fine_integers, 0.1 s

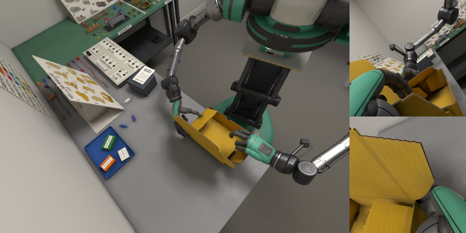R 497 -175 863, -7 90 -44, 91 -12 -40, 94, tips 15 -7 123, 24 102 125, 7 101 125, -10 40 66, -21 39 59. L 491 26 904, -8 -60 -80, 13 78 -61, 59, tips 15 -8 124, 23 -82 126, 6 -82 125, -10 -40 67, -21 -39 68. Base. Camera 786 -1 1559, -36 -34 -87, -52 84 -12
49745,-17458,86264,-17288,-11686,-6416,9365,1537,-705,12324,2424,10170,12512,671,10150,12549,-996,3979,6580,-2100,3872,5907,49104,2577,90434,-2335,-29355,9922,5891,1466,-824,12429,2348,-8223,12551,633,-8208,12526,-961,-3952,6652,-2129,-3889,6757,0,0,0

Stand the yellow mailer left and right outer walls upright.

49813,-17410,86075,-17355,-11721,-6457,8041,1336,-376,12341,2426,10265,12513,635,9878,12608,-1005,3999,6516,-2137,3801,5842,48413,4355,92964,-2465,-29937,9557,6644,1566,-424,12429,2348,-9123,12551,633,-9108,12526,-961,-4052,6652,-2030,-3889,6457,-3,6,-1
